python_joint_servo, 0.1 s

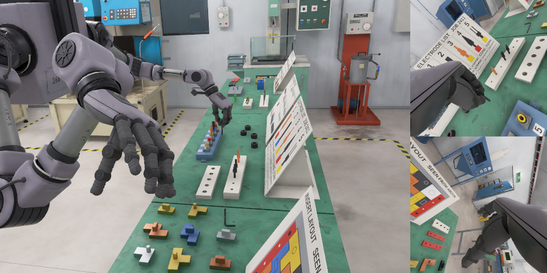R joints 25 32 122 -6 -104 -1, 483 -506 443, 2 -57 -82, 96 -23 19, 96, tips 15 -12 123, 26 105 124, 5 106 125, -16 106 122, -40 102 103. L joints -9 61 99 75 -51 -26, 444 506 164, 1 1 -100, -88 47 0, 5, tips 14 -35 124, 21 -57 126, 5 -53 125, -12 -43 56, -28 -40 51. Torso joints 613. Base. Camera 670 -858 666, -20 90 -38, 98 20 -6
right.servo_j([0.438, 0.562, 2.129, -0.111, -1.811, -0.023])
right.gripper.move(0.096)
right.move_thumb(0.015, -0.012, 0.123)
right.move_index(0.026, 0.105, 0.124)
right.move_middle(0.005, 0.106, 0.125)
right.move_ring(-0.016, 0.106, 0.122)
right.move_little(-0.040, 0.102, 0.103)
left.servo_j([-0.156, 1.059, 1.730, 1.302, -0.891, -0.453])
left.gripper.move(0.005)
left.move_thumb(0.014, -0.035, 0.124)
left.move_index(0.021, -0.057, 0.126)
left.move_middle(0.005, -0.053, 0.125)
left.move_ring(-0.012, -0.043, 0.056)
left.move_little(-0.028, -0.040, 0.051)
torso.move(0.613)
base.move(0.000, 0.000, 0.000)

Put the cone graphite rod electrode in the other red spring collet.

right.servo_j([0.439, 0.560, 2.128, -0.116, -1.810, -0.026])
left.servo_j([-0.356, 1.320, 1.695, 1.718, -0.708, -0.737])
left.gripper.move(0.000)
left.move_thumb(0.017, -0.050, 0.120)
left.move_index(0.020, -0.045, 0.122)
left.move_middle(0.005, -0.049, 0.123)
left.move_little(-0.027, -0.040, 0.051)
